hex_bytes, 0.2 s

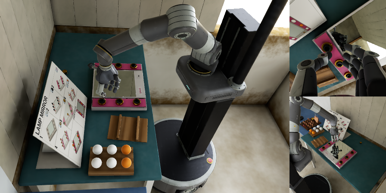R -93 990 937, 3 100 5, 49 -6 87, 34, tips 0 -30 176, 30 28 178, 0 28 178, -30 28 178. Base. Camera 1923, 8 73 68, 99 -11 0

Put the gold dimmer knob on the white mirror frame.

A4E8A2819825811815C5D800800800800800800800800800800800800800800800
